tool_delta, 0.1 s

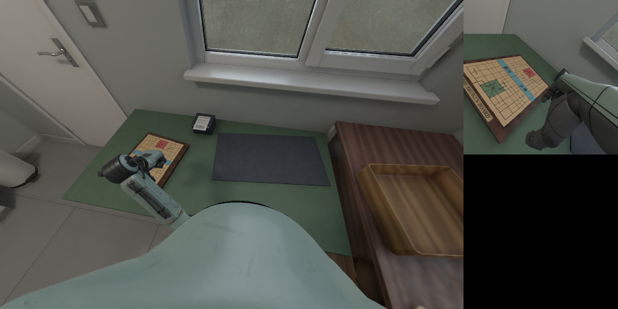R -351 630 352, -2 100 0, 2 0 100, 52, tips 20 7 148, 19 105 150, 8 53 90, -13 49 80. Base. Camera 780, 0 82 57, 100 0 0

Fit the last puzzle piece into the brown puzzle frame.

done
